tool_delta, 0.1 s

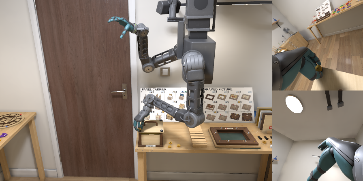R -126 157 1530, -61 34 -71, -48 -88 -1, 96, tips 15 -12 123, 21 106 124, 4 106 125, -13 107 122. L -1 845 1506, -1 100 1, 79 0 62, 20, tips 15 -29 124, 24 -64 126, 6 -64 126, -10 -40 66. Base. Camera 992, -1 35 94, 100 3 0

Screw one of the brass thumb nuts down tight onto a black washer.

R500499500t500500500 L499501500501499508482t501483495i498508497m500508496r500500498 B500500500
